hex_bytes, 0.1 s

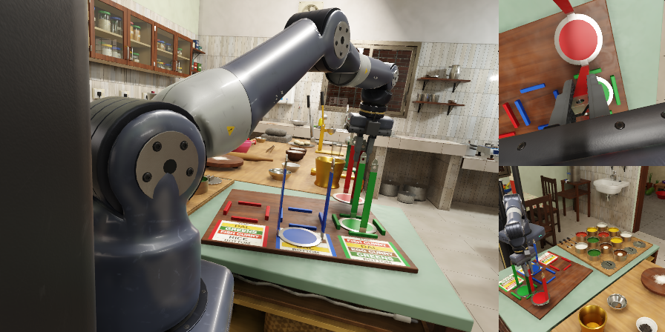R 333 127 823, 1 99 16, 99 1 -11, 16. Base. Camera 316, 2 22 98, 100 -9 0

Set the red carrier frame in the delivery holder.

82675378B800800800F0A800800800
